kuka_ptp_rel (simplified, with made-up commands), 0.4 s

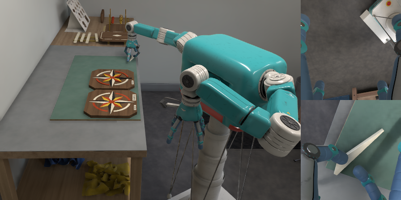R joints -33 72 50 41 68 -90 -23, 2 -866 26, -3 -2 -100, 67 -74 0, 15, tips 0 -14 111, 92 0 113, 0 14 111, -90 0 114. L joints 77 56 -50 113 -82 106 -16, 404 206 199, 0 0 -100, 0 -100 0, 126, tips 0 73 123, 73 0 123, 0 -73 123, -73 0 123. Torso joints 446. Base. Camera 972 802 793, -49 -71 -50, -84 54 5

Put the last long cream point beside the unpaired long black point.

R: PTP_REL {A1 -0.42, A2 -0.70, A3 0.14, A4 1.49, A5 -0.03, A6 0.01, A7 0.65}
R: GRIP(15.0)
